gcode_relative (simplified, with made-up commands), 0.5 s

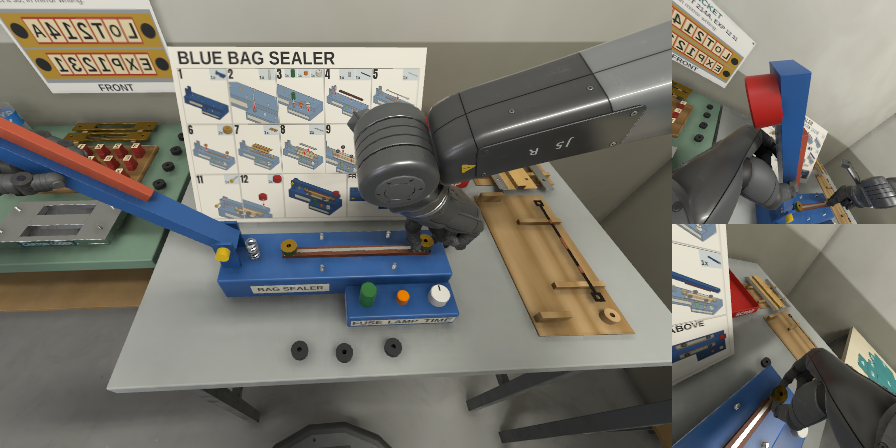R 420 -166 89, 0 1 -100, 31 -95 -1, 9, tips 14 30 124, 15 63 125, 7 45 63, -10 43 56, -22 42 51. L 432 270 242, -3 -99 -17, -100 3 0, 16, tips 15 -25 124, 15 -66 126, 6 -45 62, -10 -43 55, -22 -41 51. Base. Head -4 40. Camera 166 -4 446, 64 -6 -77, -7 -100 1

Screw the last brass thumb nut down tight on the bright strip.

T1 G91 G1 X0.5 Y-0.1 Z-0.3 A0.2 B-0.2 C-64.5 S0.0
T2 G91 G1 X0.4 Y0.0 Z-0.2 A0.0 B0.0 C0.0 S1.1
